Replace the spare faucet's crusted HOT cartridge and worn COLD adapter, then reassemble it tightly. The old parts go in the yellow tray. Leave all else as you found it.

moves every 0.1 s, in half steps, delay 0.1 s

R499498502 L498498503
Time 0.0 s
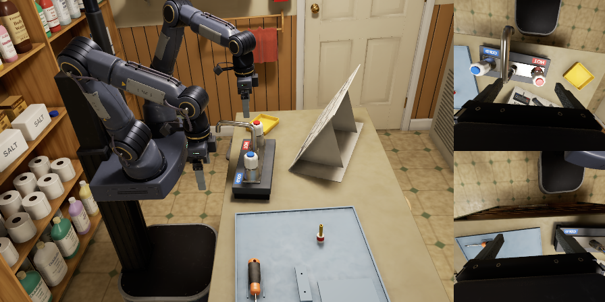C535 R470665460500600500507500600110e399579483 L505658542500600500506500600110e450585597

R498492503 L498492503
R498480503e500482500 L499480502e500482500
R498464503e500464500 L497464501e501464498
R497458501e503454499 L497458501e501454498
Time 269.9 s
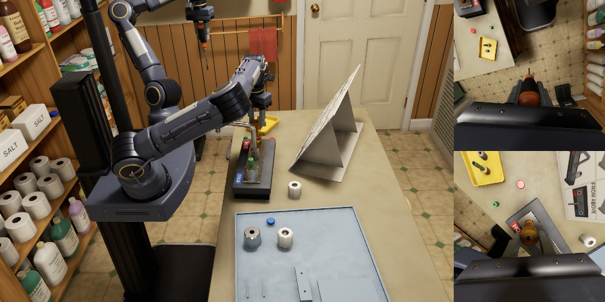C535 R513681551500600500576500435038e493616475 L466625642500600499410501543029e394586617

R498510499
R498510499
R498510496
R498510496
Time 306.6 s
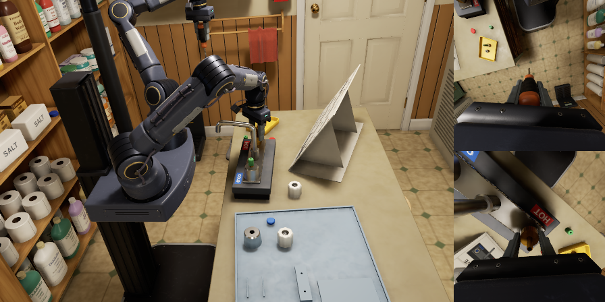C535 R513695550499600499443500582037e483602487 L466625642500600499410501543029e394586617

R498498499500498500500
hold
hold
hold
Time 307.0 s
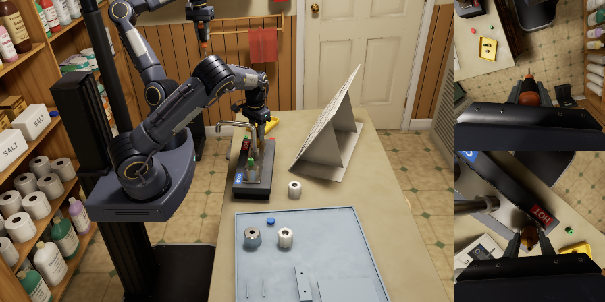C535 R513695550499600499442500582037e483602487 L466625642500600499410501543029e394586617

hold
R497498498500498500531
hold
hold
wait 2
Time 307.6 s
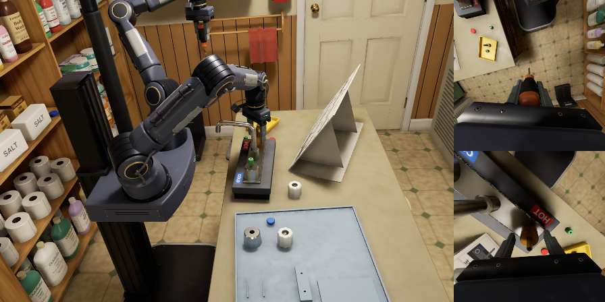C535 R512695550499600499442500581068e483602487 L466625642500600499410501543029e394586617

hold
R498492499
R498466499
R499436497
R498406496
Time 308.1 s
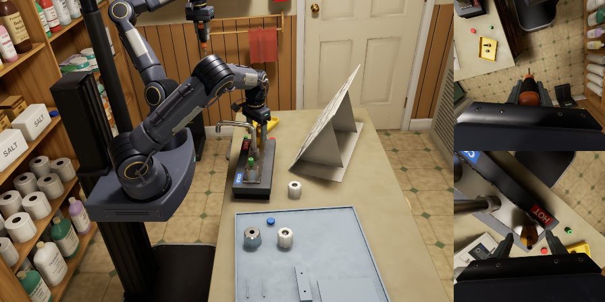C535 R513691550499600499442500581068e481599486 L466625642500600499410501543029e394586617

R496390491500502500500
R495388478500504500500
R493396461500508500500
R490410435500514500500e463460442
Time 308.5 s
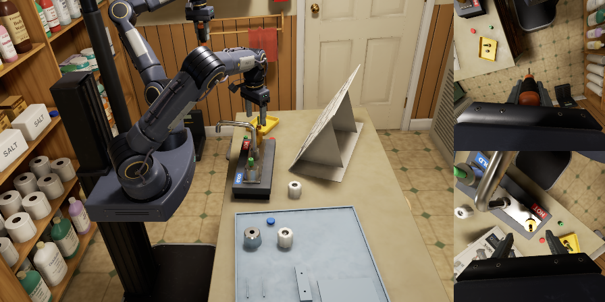C535 R512669548499600499443500582068e474590480 L466625642500600499410501543029e394586617

R487430413500518500500
R484454395500520500500
R485476390500522500500
R483494385500524500500
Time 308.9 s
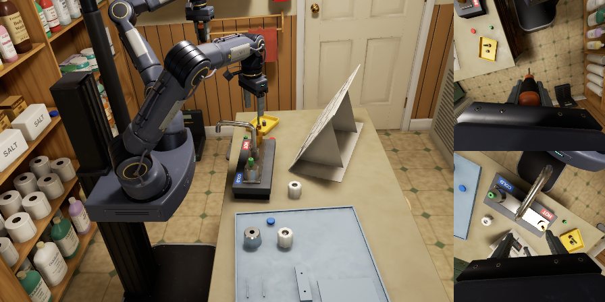C535 R510657530499600500454500589068e464583465 L466625642500600499410501543029e394586617

R484506383498524499500
R483518385498524499500
R483524385500522500500
R483532385500522500500
